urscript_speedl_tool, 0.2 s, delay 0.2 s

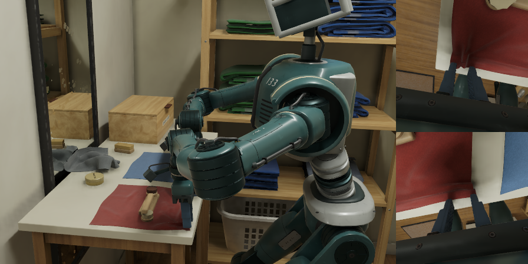R 3 522 1104, 8 100 0, 11 -1 99, 31. L -14 523 923, 9 100 -1, 11 0 99, 21. Base. Camera 542, 1 30 95, 100 -2 0

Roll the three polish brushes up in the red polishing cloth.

speedl(in_tool([0.000, 0.000, 0.016, 0.00, 0.00, 0.00]), a=5) # right
rq_move(183) # right
speedl(in_tool([0.001, 0.000, 0.015, 0.00, 0.00, 0.00]), a=5) # left
rq_move(206) # left
set_base([0.000, 0.000, 0.00])
